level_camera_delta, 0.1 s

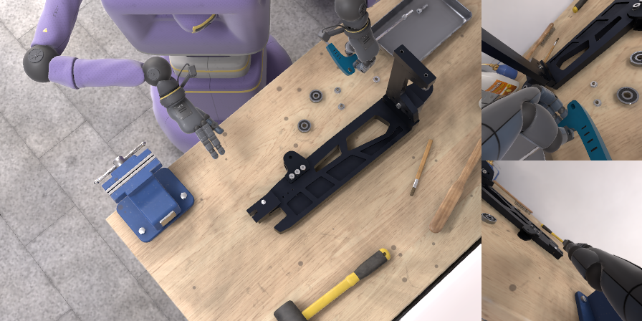R -225 1607 644, 20 93 -30, 51 -36 -78, 27, tips 51 88 63, 26 131 84, 7 131 84. L 157 1591 838, -18 95 26, -68 -31 67, 11, tips 17 -25 105, 26 -51 106, 7 -51 106. Camera 1672, -8 94 34, 100 8 0

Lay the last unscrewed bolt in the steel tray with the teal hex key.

R500500500500500500501t500501500i500500501m500500501 L534504517498500504489t505464482i500524486m500516491
